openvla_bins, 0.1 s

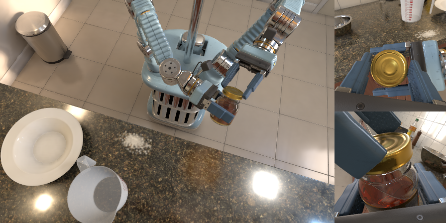R 191 1 589, 80 57 -19, -46 39 -80, 73. L 193 -65 556, -57 82 2, -72 -51 47, 58. Camera 1533, 3 -39 -92

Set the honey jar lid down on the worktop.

128 128 128 128 128 128 172 128 128 128 128 128 128 131
